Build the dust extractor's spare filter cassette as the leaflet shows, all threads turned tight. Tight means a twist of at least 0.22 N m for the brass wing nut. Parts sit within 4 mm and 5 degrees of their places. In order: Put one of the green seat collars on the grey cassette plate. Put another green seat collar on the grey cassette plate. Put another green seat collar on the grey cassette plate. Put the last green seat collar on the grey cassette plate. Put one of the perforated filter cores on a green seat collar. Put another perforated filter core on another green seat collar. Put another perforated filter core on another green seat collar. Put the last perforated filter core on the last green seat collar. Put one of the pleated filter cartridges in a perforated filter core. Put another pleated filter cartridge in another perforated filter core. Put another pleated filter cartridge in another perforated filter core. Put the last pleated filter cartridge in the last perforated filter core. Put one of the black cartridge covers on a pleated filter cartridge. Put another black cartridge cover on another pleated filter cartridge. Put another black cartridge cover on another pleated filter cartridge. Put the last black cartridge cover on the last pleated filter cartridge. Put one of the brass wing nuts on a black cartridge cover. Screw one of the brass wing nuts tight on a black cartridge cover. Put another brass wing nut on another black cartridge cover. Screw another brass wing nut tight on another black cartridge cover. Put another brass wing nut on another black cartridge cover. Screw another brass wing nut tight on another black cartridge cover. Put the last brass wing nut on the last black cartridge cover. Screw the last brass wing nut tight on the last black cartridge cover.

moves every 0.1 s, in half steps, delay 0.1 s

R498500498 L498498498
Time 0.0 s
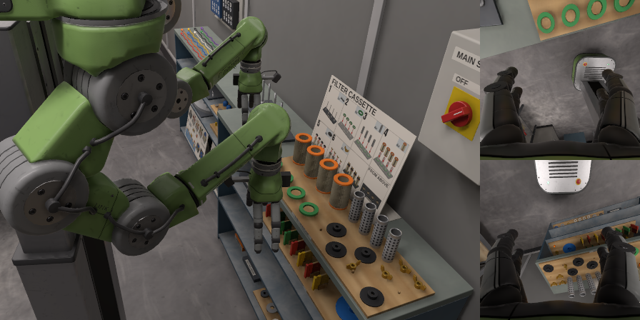C534 R509663422500600500491500600126t518426647i518574647m482574647r482426647e451616373 L504656532500600500509500400126t518574647i518426647m482426647r482574647e451614480

R507502492500502498500t500506500i500494500m500494500r500506500 L495508508
R523506481t500512500i500489500m500489500r500511500 L489524521500498500500
R544512467501510492500t500511500i500489500m500489500r500511500 L482544539500492500500
R563518456501520486500t500509499i500490499m500490499r500510499 L473564556500484500500
R575524447499530486500t500506500i500489500m500489500r500511500 L464578560502474500500
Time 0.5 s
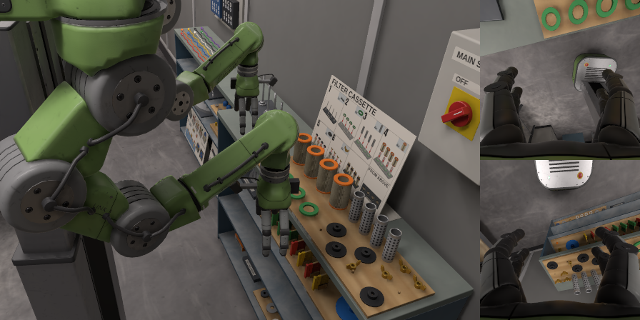C534 R517666416505600501498500600105t518439647i518561647m482561647r482439647e451618374 L500664540500600499515499401126t518574647i518426647m482426647r482574647e452619483

R582526441499534490500t500505500i500496500m500496500r500504500 L453586555502466500500
R582524441497534490500t500505500i500495500m500495500r500505500 L443588548502462500500
R579522443497534484500t500500501i500494500m500494500r500506500 L437588542502460500500
R565520452494530476500t500510501i500476499m500476499r500524499 L432588534504460500500
R552518461492524470500t500501500i500499500m500499500r500501500 L430588528504460500500
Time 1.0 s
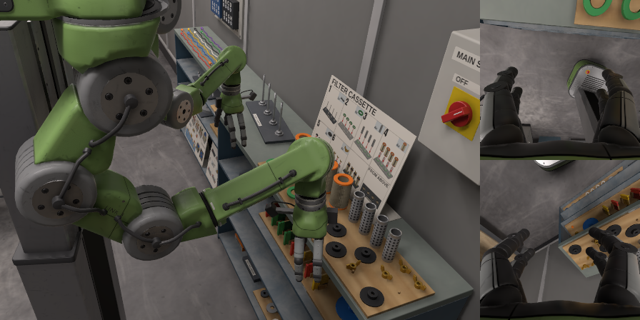C534 R538672402516599496527500596085t518446648i518547647m482547647r482453647e457623377 L486687553500600499546499411126t518574647i518426647m482426647r482574647e450626485

R540514467488518467500t500503499i500499500m500499500r500501500 L425586521502460500500
R532510474488516465500t500498499i500511500m500511500r500489500e486512495 L421584515502458500500e485530491
R529510478486514465500 L418584505504460500500
R525510480486512463500 L416582497504460500500
R525508482486508465500 L415578485502460500500
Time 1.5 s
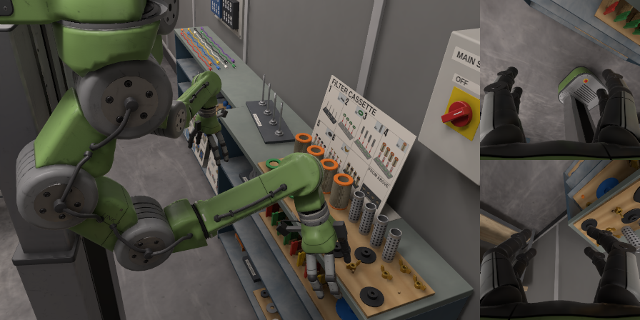C534 R548675395542589481541501591087t518448647i518551647m482551647r482449647e452628375 L466709556500600499575499433126t518574647i518426647m482426647r482574647e447633483

R527510480488506471500 L414576475502460502500
R525510480491506481500 L417572461502460502500
R521506483495504488500 L418566447502460502500
R513504489 L424556433502464502500
R506502494 L431544420502470502500
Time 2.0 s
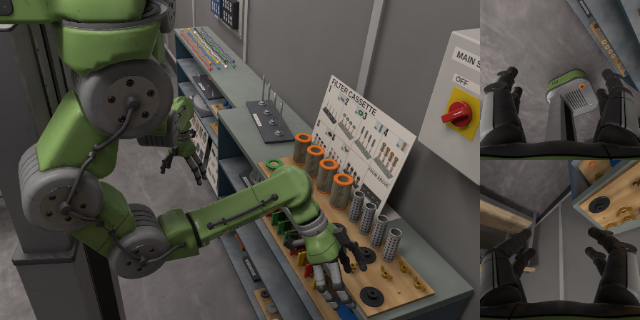C534 R554677391554580473544500590088t518448647i518552647m482552647r482448647e451630374 L447726548500600500592500460126t518574647i518426647m482426647r482574647e445636477

R500500496500500498500 L447530421500480500500
L464516434500488500500
L481506459
L493502480
R500500502
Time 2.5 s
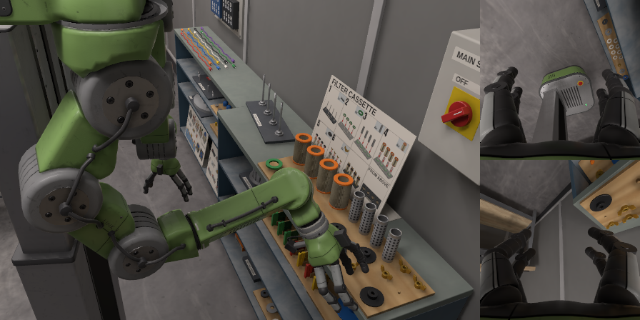C534 R554677390554580473544500590088t518448647i518552647m482552647r482448647e450630374 L437731532501600500596499472126t518574647i518426647m482426647r482574647e446636464

hold
hold
B500501500
B499505501
B499511503
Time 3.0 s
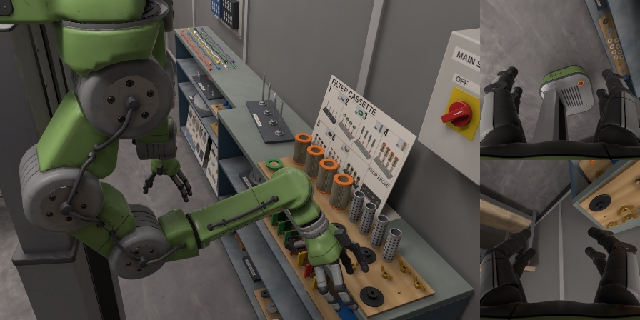C534 R554677391554580473544500590088t518448647i518552647m482552647r482448647e451630374 L437731533500600500596500472126t518574647i518426647m482426647r482574647e446636464

B498517504
B498523505
B497529506
B497534507
B496538508
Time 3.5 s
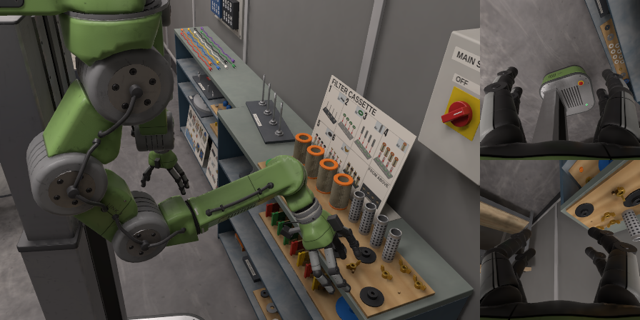C534 R552677404555580474543500590088t518448647i518552647m482552647r482448647e449630384 L433731544500600500597500474126t518574647i518426647m482426647r482574647e443636473

B495542509
B495547510
B494551511
B494555512
B493558513
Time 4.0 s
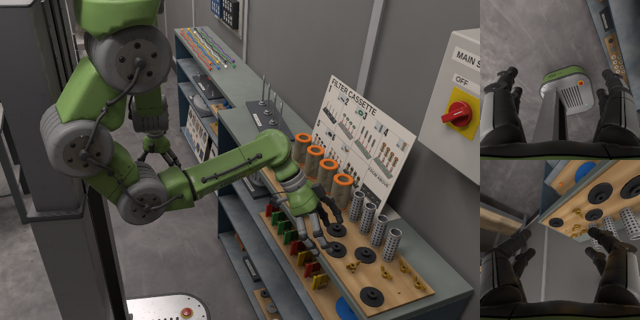C534 R548677435556580476539500592088t518448647i518552647m482552647r482448647e445630413 L423731570500600500598500478126t518574647i518426647m482426647r482574647e435636502

B493562514
B493564514
R498498500 B493566514
B493567514
B493568515
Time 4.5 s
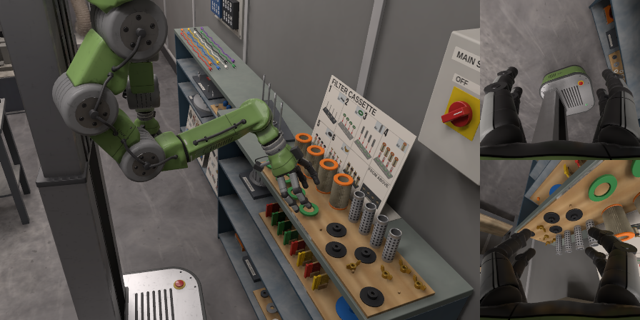C534 R540677470557580479535500594088t518448647i518552647m482552647r482448647e440630440 L410731599500600500598500482126t518574647i518426647m482426647r482574647e426636528

B492569515
B492569515
B492569515
B492568515
B492567515
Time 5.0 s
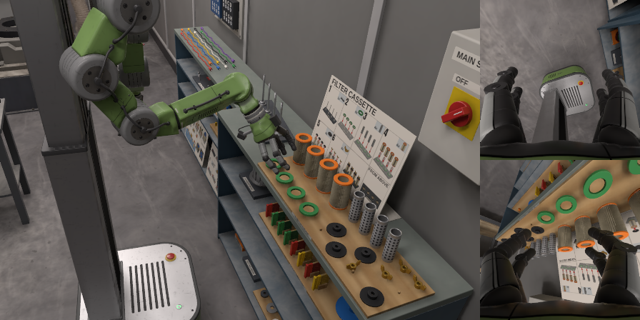C534 R530677511558580482530500595088t518448647i518552647m482552647r482448647e431630475 L392731633500600500599500488126t518574647i518426647m482426647r482574647e413636563

B493565514
B493563514
L500498498 B493560513
B494557513
B494554512
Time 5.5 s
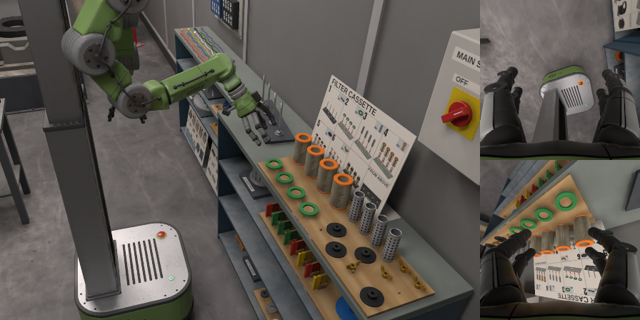C534 R517677552559579485524500597088t518448647i518552647m482552647r482448647e419630514 L373732666500600500600500493126t518574647i518426647m482426647r482574647e396636600

B495550511
B495546509
B496541509
B496536508
B497531507
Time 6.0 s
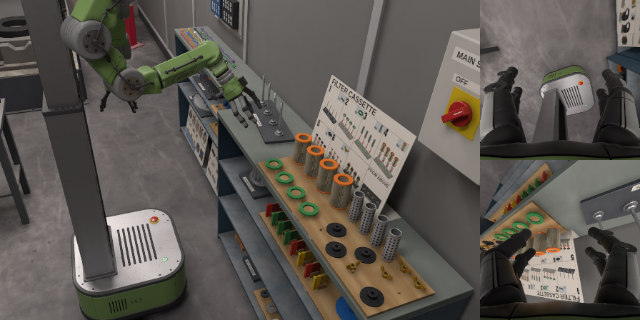C534 R508677578559579487521500598088t518448647i518552647m482552647r482448647e411630536 L360732687500600500600500497126t518574647i518426647m482426647r482574647e385636622

B497526505
B498520504
B499514503
B499509502
hold
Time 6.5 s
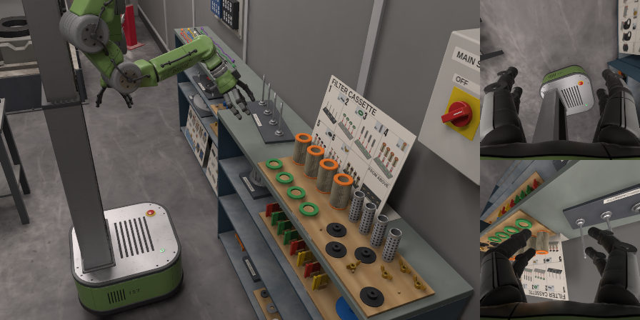C534 R504677588560579488520500598088t518448647i518552647m482552647r482448647e408630545 L354732695500600500600500498126t518574647i518426647m482426647r482574647e380636630

hold
hold
hold
hold
hold
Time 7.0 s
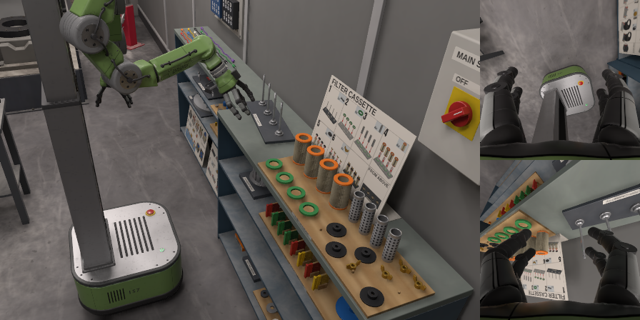C534 R504677588559580488520500598088t518448647i518552647m482552647r482448647e408630546 L354731695500600500600500498126t518574647i518426647m482426647r482574647e380636631

hold
hold
R509504485500500504500t500506500i500496500m500496500r500504500
R518510473503500512500
R522512469505500522500i500495500m500495500r500505500
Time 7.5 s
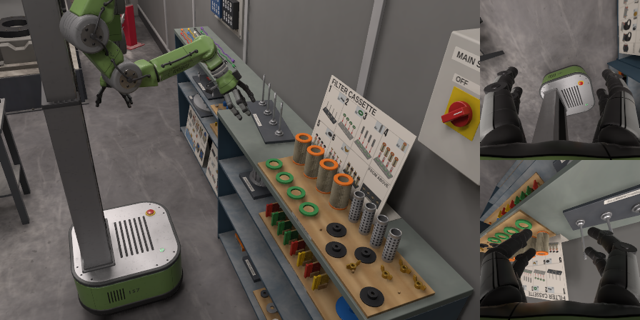C534 R505678586557582489520500598081t518452647i518549647m482549647r482451647e408630546 L354731695500600500600500498126t518574647i518426647m482426647r482574647e380636631

R522510471506500530500i500496500m500496500r500504500
R522508473506500536500t500512499i500481499m500481499r500519499
R520508473506500538500t500501500i500499500m500499500r500501500
R520508473506500538500t500506500i500490499m500490499r500510499
R522510471506500538500t500494500i500508500m500508500r500492500
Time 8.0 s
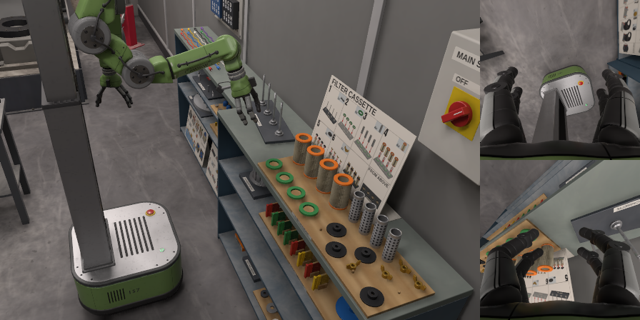C534 R510682579529595494519500598065t518458647i518540647m482540647r482460647e421627552 L354731695500600500600500498126t518574647i518426647m482426647r482574647e380636631

R526512466508500538500
R528516460508500536500
R535520450506500528500
R540524439503500518500
R538524439498500496500
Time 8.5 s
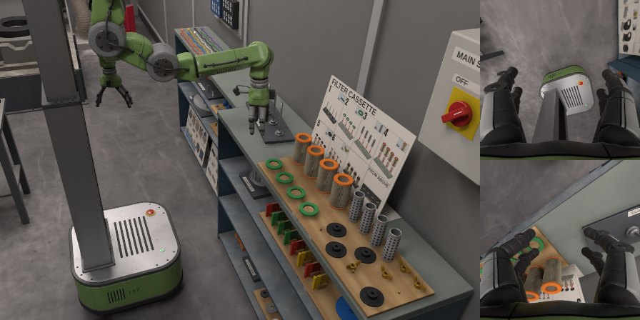C534 R517686569504600500519500598075t518454646i518545647m482545647r482455647e437623554 L354731695500600500600500498126t518574647i518426647m482426647r482574647e380636631

R533522446494500476500
R523518456492500466500
R518514465492500462500
R512514473491500460500
R512514475493500458500
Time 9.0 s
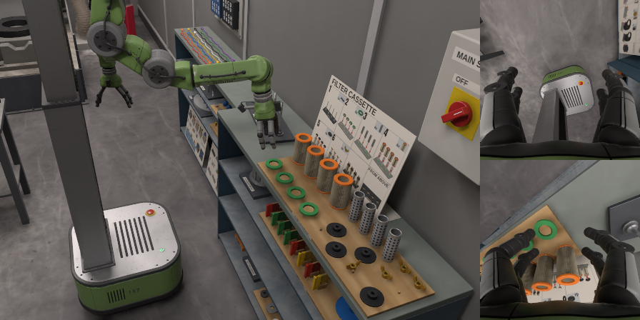C534 R525692556527596494519500598075t518454646i518545647m482545647r482455647e432629550 L354731695500600500600500498126t518574647i518426647m482426647r482574647e380636631

R512512475493500458500
R512510475491500460500
R512510475494502464500
R512512475494500470500
R513510477497500478500
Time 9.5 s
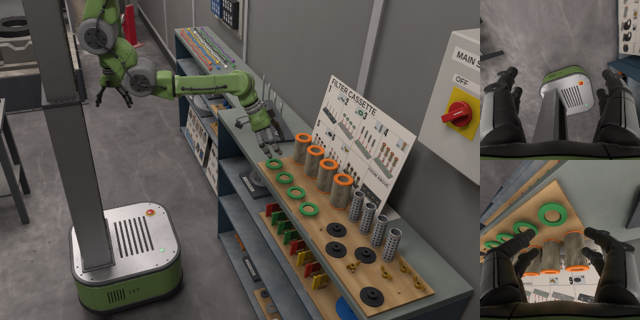C534 R530695550553584489520500598075t518454646i518545647m482545647r482455647e421634549 L354731695500600500600500498126t518574647i518426647m482426647r482574647e380636631

R511506481
R505502490500500494500
hold
hold
hold
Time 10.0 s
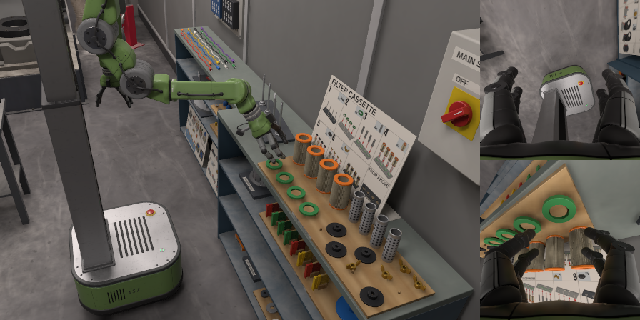C534 R532696547559580488519500598075t518454646i518545647m482545647r482455647e419635548 L354731695500600500600500498126t518574647i518426647m482426647r482574647e380636631

hold
hold
hold
R498498500
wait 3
R498514500t500505500i500495500m500495500r500505500
R498530498t500509500i500488499m500488499r500512499
R498540498t500502500i500498500m500498500r500502500
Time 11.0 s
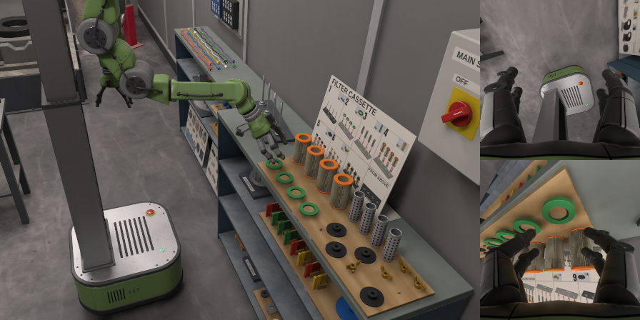C534 R532699547559580488519500598066t518459646i518541646m482541646r482459646e419636548 L354731695500600500600500498126t518574647i518426647m482426647r482574647e380636631

R498540498t500505500i500493500m500493500r500507500
R498534500t500499500i500502500m500502500r500498500
R500522500
R498512500i500503500m500503500r500497500
hold
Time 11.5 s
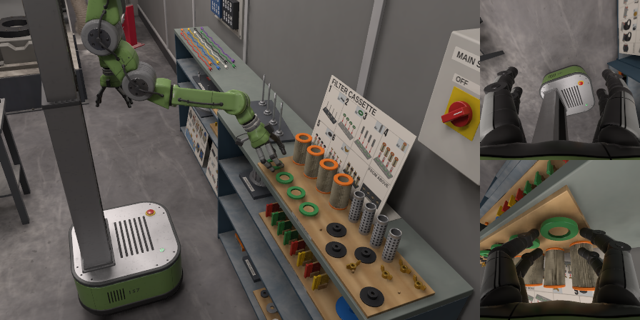C534 R532707547559580488519500598063t518460646i518540646m482540646r482461646e420637548 L354731695500600500600500498126t518574647i518426647m482426647r482574647e380636631

hold
Rt500503500i500497500m500497500r500503500
Rt500508500i500491500m500491500r500509500
Rt500512500i500488500m500488500r500512500
Rt500512500i500488500m500488500r500512500
Rt500501500i500499500
Rt500504499i500493499m500498499r500502499
